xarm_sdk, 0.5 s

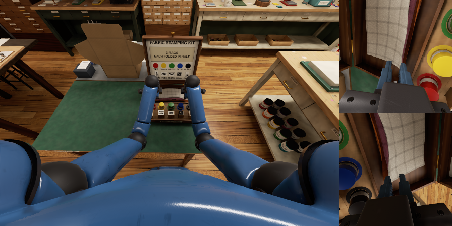R 639 -119 870, 37 0 -93, 93 0 37, 18. L 639 93 870, 37 0 -93, -93 -1 -37, 17. Base. Head 0 58. Camera 99 0 1498, 53 0 -85, 0 -100 0
right.set_servo_cartesian([639.4, -118.5, 869.7, 158.0, -0.2, 89.9])
right.set_gripper_position(158)
left.set_servo_cartesian([638.6, 93.4, 870.5, -158.1, 0.2, -89.6])
left.set_gripper_position(158)
base.move(0.0, 0.0, 0.0)
head.move(0.1, 58.0)

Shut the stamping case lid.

right.set_servo_cartesian([634.9, -140.4, 904.1, 158.0, 0.3, 89.9])
right.set_gripper_position(267)
left.set_servo_cartesian([651.0, 83.3, 927.7, -155.7, -5.7, -83.1])
left.set_gripper_position(231)
base.move(0.0, -0.1, 0.0)
head.move(0.2, 58.0)
